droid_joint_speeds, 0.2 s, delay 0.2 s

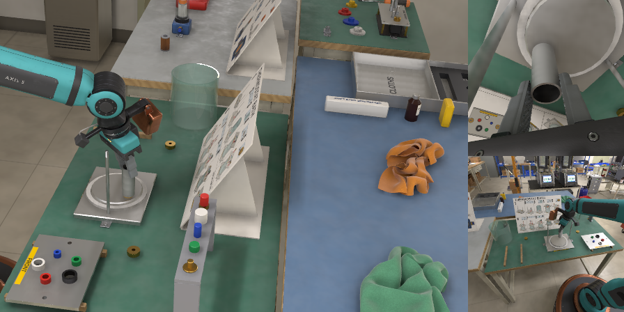R joints 4 -18 127 8 59 -33, 500 -2 869, 22 11 -97, -43 90 0, 31. Camera 334 -1427 1841, 24 80 -54, 97 -24 7

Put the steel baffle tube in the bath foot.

[0.00, 0.00, 0.00, 0.00, 0.00, 0.00, 0.81]
